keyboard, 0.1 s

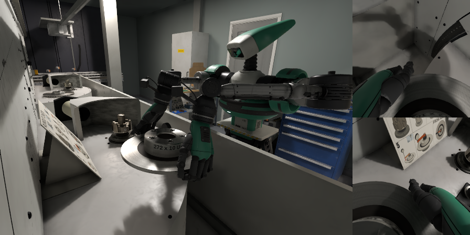R -79 282 592, 19 86 -48, -77 43 47, 0, tips 56 99 78, 23 79 104, 5 73 104, -13 69 100, -31 65 86. L 7 279 433, -54 80 26, -33 -49 81, 0, tips 56 -99 78, 23 -80 102, 5 -70 103, -13 -67 98, -32 -69 88. Base. Camera 1415, 0 31 95, 100 -2 0

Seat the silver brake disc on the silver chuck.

B 0 -3 0.0
